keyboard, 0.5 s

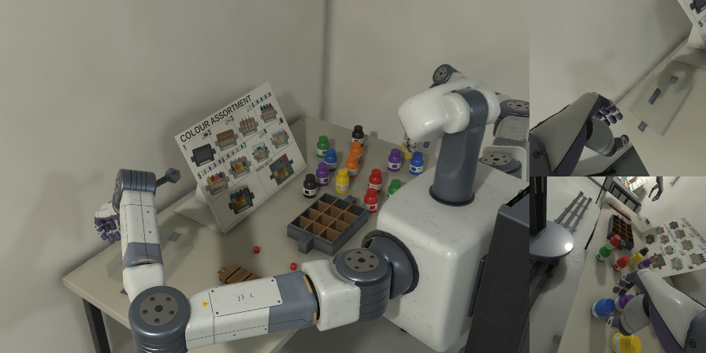R 459 960 1616, 0 100 -1, -84 0 -54, 42, tips 15 18 124, 24 75 125, 6 75 125, -9 40 66, -21 39 59. L -327 861 1070, 0 100 0, 68 0 -73, 30, tips 15 -24 124, 21 -69 126, 4 -69 125, -12 -70 122, -28 -72 109. Base. Camera 1833, -1 55 84, 100 2 0

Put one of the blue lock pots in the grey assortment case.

R> f6 x8 thumb 0 4 0 index 0 -4 0 middle 0 -5 0
